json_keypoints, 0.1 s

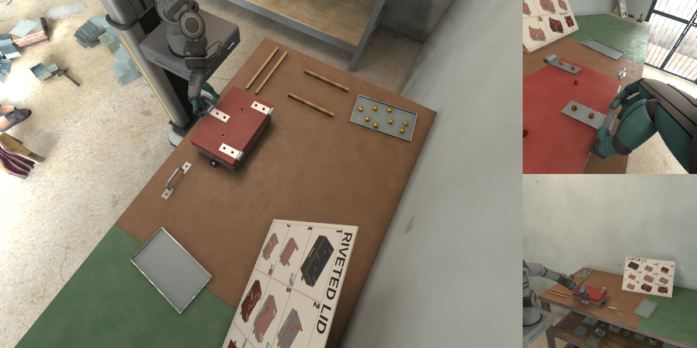R 359 -236 85, 50 -3 -87, -4 -100 2, 20, tips 14 17 90, 14 62 92, 5 37 61. Base. Camera 723 -527 702, -19 29 -94, 85 52 -1
{"arm": {"points": [299.4, -232.4, 189.4, 359.6, -216.2, 84.9, 358.1, -256.2, 85.5], "thumb": [13.6, 16.7, 90.3], "index": [13.9, 61.8, 91.6], "middle": [5.4, 37.0, 60.6]}, "base": [0.0, 0.0, 0.000]}

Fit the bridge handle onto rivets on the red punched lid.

{"arm": {"points": [307.0, -265.8, 224.6, 356.5, -242.1, 116.0, 362.8, -281.6, 117.6], "thumb": [13.5, 16.7, 90.3], "index": [13.8, 61.9, 91.7], "middle": [5.4, 36.5, 62.0]}, "base": [-0.2, 0.0, 0.000]}
